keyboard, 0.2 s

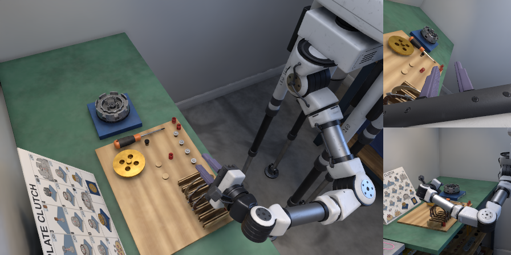R 82 706 437, -53 17 83, 36 -84 41, 30. Base. Camera 933, 5 78 62, 100 -7 0

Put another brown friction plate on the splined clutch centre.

> d28 f20 s25 i5 e1 l1
